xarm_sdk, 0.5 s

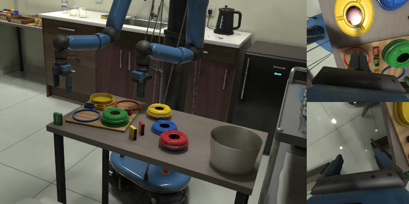R 539 -214 67, 0 0 -100, 0 100 0, 94. L 358 154 91, 0 0 -100, 100 8 0, 7. Base. Camera 1424 1099 653, -72 -58 -38, -65 76 7
right.set_servo_cartesian([539.4, -214.2, 67.0, 180.0, 0.0, -180.0])
right.set_gripper_position(850)
left.set_servo_cartesian([357.8, 153.6, 91.4, 180.0, 0.2, 94.5])
left.set_gripper_position(60)
base.move(0.0, 0.0, 0.0)

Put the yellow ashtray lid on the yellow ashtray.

right.set_servo_cartesian([539.3, -214.4, 67.2, 180.0, 0.0, -180.0])
left.set_servo_cartesian([325.0, 240.2, 79.7, 180.0, -0.3, 94.5])
left.set_gripper_position(75)
base.move(0.0, -0.1, 0.0)
